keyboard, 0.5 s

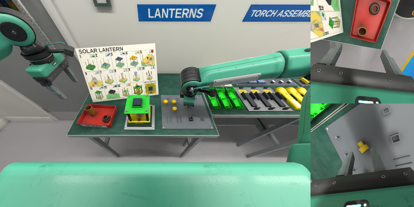R 193 449 357, 29 94 21, -23 28 -93, 38. L -360 298 317, 0 100 1, 1 1 -100, 90. Base. Head 0 52. Camera 514, 0 79 61, 100 0 0

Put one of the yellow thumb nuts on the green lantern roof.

R> a10 f2 w2 k15 q23 l15
